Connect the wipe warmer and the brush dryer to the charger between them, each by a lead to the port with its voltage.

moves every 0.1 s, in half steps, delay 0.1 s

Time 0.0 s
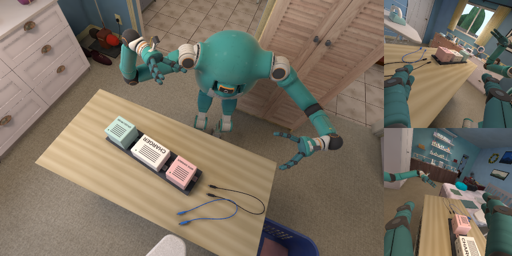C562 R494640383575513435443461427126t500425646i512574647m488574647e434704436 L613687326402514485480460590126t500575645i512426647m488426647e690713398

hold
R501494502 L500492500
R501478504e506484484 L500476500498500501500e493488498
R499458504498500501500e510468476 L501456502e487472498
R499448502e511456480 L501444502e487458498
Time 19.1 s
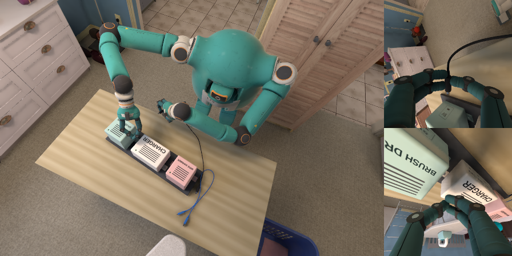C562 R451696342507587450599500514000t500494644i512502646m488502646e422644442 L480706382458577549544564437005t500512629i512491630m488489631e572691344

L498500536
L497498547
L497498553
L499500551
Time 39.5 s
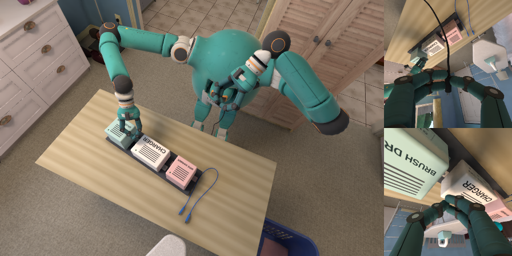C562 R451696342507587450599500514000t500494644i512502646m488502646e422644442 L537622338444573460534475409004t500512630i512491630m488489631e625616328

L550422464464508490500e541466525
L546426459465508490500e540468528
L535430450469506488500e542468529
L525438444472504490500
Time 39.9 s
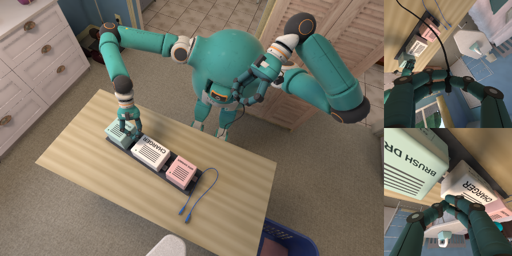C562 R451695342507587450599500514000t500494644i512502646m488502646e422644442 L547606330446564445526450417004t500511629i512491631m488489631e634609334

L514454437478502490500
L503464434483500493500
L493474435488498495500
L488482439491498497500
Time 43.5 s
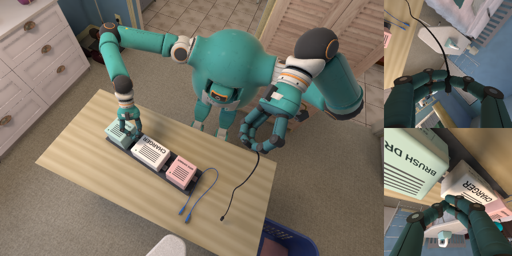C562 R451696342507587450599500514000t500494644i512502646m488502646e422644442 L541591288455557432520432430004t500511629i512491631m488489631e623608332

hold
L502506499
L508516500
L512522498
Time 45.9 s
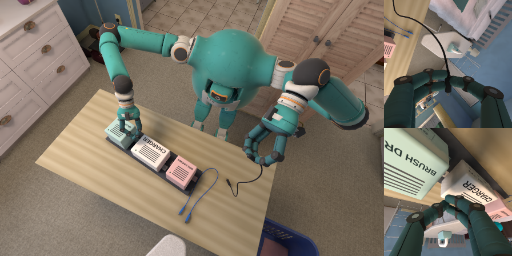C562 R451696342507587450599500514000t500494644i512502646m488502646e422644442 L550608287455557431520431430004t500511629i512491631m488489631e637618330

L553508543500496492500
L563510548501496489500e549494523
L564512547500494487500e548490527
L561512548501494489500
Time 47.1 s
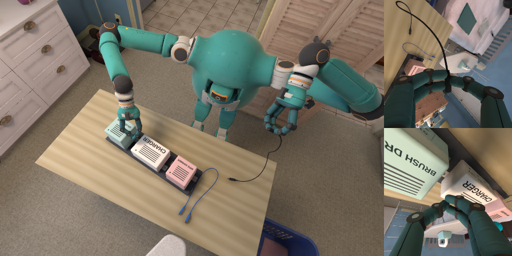C562 R451696342507587450599500514000t500494644i512502646m488502646e422644442 L572628317470570436515437424004t500512630i512491630m488489632e655620337

L454562520517502507500
L452562521517502507500
L454564520516500506500
L456560520514500506500
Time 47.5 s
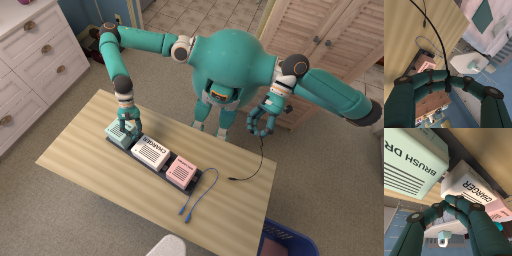C562 R451696342507587450599500514000t500494644i512502646m488502646e422645442 L562642322465576445518448416004t500512630i512491630m488489632e648623332

L458556519514502506500
L469544514512502505500
L480526508507500504500
L489512505
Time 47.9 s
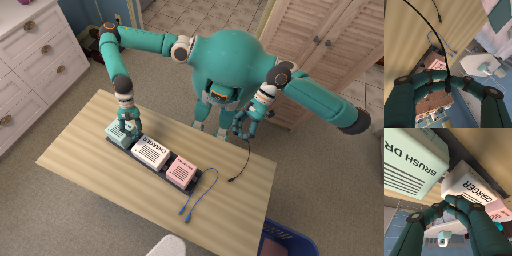C562 R451696342507587450599500514000t500494644i512502646m488502646e422644442 L554653325462580453519457412004t500512630i512491630m488489632e643627328

hold
L500500500
hold
hold
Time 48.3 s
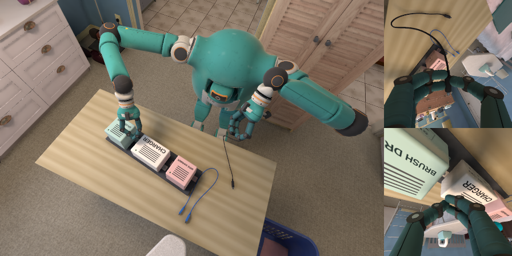C562 R451696342507587450599500514000t500494644i512502646m488502646e422644442 L553654326462580453520458412004t500512630i512491630m488489632e643627328

hold
hold
hold
hold
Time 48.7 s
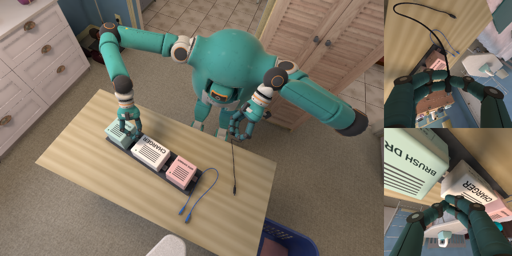C562 R451696342507587450599500514000t500494644i512502646m488502646e422644442 L553654326462580453519458412004t500512630i512491630m488489632e643627328

hold
hold
hold
hold
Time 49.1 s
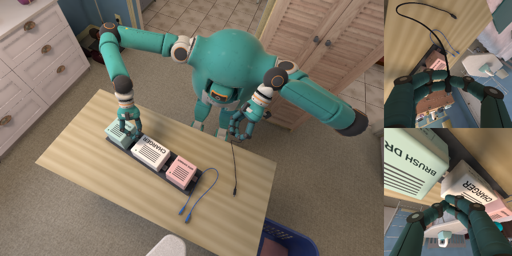C562 R451696342507587450599500514000t500494644i512502646m488502646e422644442 L553654326462580453519458412004t500512630i512491630m488489632e643627328

Li500507496m500508495
hold
hold
hold
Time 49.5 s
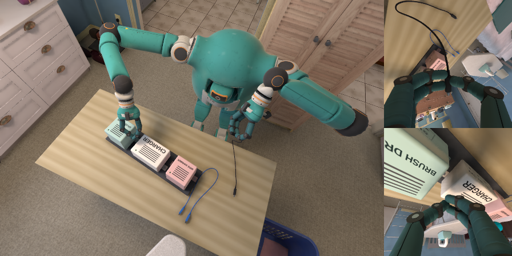C562 R451696342507587450599500514000t500494644i512502646m488502646e422644442 L553654326462580453519458412004t500512630i512491630m488489631e643627328

hold
hold
hold
hold
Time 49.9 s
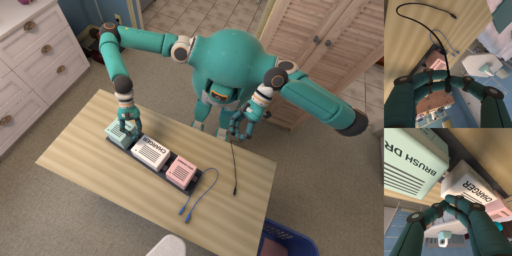C562 R451696342507587450599500514000t500494644i512502646m488502646e422644442 L553654326462580453519458412004t500512630i512491630m488489631e643627328

hold
hold
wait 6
L492508502502500501500
L483518505503498503500
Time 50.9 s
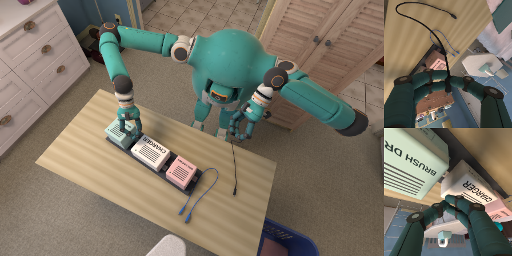C562 R451696342507587450599500514000t500494644i512502646m488502646e422644442 L553654326462580453520458412004t500512630i512491630m488489631e642628328

L467534508506496506500
L453544510509494508500e461518481
L445552512511494507500e450520480
L446552514511494507500
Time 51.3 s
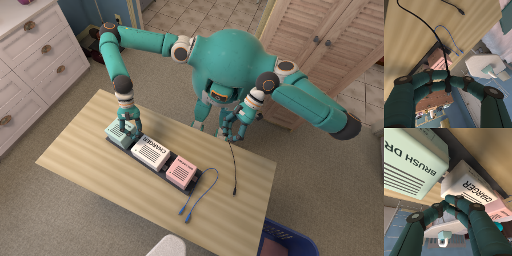C562 R451696342507587451599500514000t500494644i512502646m488502646e422644442 L545662327460580456524463410004t500512630i512491630m488489631e634632324

L446554514511494509500
L445554512511494509500
L445554512511494509500
L444554515511494509500
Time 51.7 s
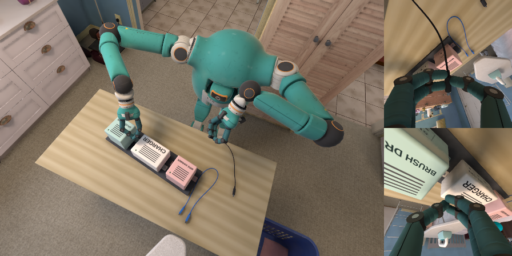C562 R451696342507587450599500514000t500494644i512502646m488502646e422644442 L533673330457581461530473409004t500512630i512491630m488489631e623640321

L446554514511492509500
L446554514513492509500
L444552515515492508500e453538497
L444550517517492507500
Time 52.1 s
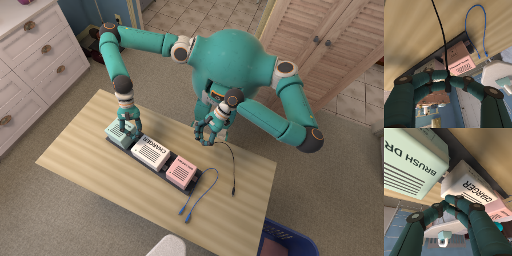C562 R451696342507587450599500514000t500494644i512502646m488502646e422644442 L521685334454582467537484409004t500512630i512491630m488489631e612649319

L444548521523492508500
L445546525528492508500
L445542527531490507500
L447538526533490507500
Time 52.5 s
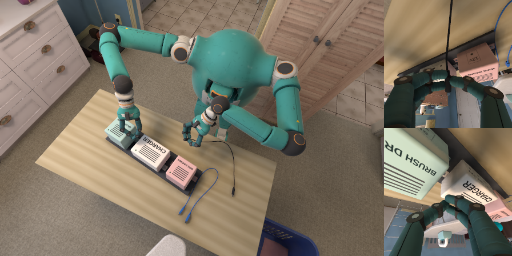C562 R451696342507587450599500514000t500494644i512502646m488502646e422644442 L508696339451585479544502410004t500512630i512491630m488489631e602659321

L452534527535490506500
L456530528535490506500e474536510
L460526527535490504500
L462524526534490502500
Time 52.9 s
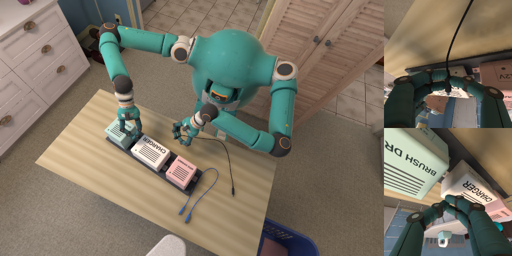C562 R451696342507587450599500514000t500494644i512502646m488502646e422644442 L498703345449586497550527418004t500512630i512491630m488489631e596667323

L462524526535490500500
L462524526535490500500
L463524528535490500500
L464524527535492500500
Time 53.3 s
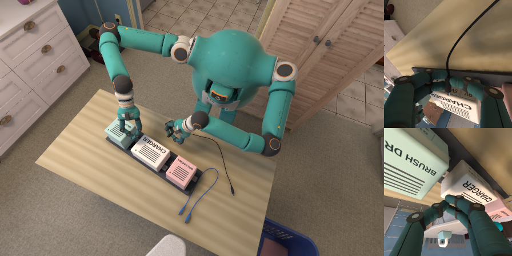C562 R451696342507587450599500514000t500494644i512502646m488502646e422644442 L490709351449584516556547432004t500512630i512491630m488489631e590675327

L462524526535492498500
L459522525535492498500
L458524521529492498500
L457524515520494498500
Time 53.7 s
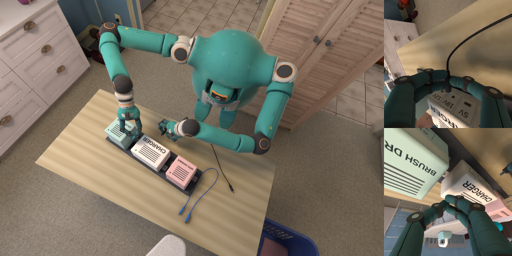C562 R451696342507587450599500514000t500494644i512502646m488502646e422644442 L481714357449578535561562450004t500512630i512491630m488489631e583682332

L459520510510498499500
L466516504
L473512500500500500500
L477510499
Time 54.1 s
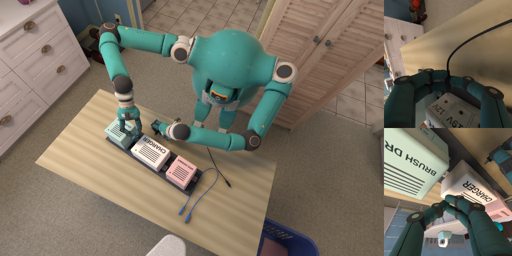C562 R451696342507587450599500514000t500494644i512502646m488502646e422644442 L473718359449576539562565455004t500512630i512491630m488489631e576683336

hold
Li500506497m500509494
hold
hold
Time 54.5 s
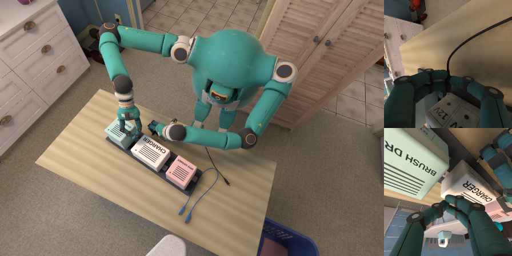C562 R451696342507587450599500514000t500494644i512502646m488502646e422644442 L471719359449576539562565455004t500512630i512491630m488489631e575683337

hold
hold
L495502491502504499500t500492495i500508496m500510494
L491502484503506497500t500487491i500512493m500514491
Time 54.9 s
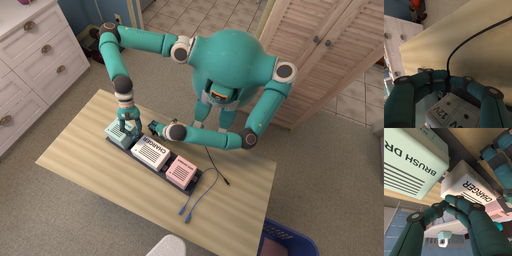C562 R451696342507587450599500514000t500494644i512502646m488502646e422644442 L470719358449576540562565455004t500512630i512491630m488489631e574683337

L490500480503508497500t500485490i500513492m500515490
L490500482504508499500i500514492m500516490
Lt500484489
L499500498500502500500m500515490
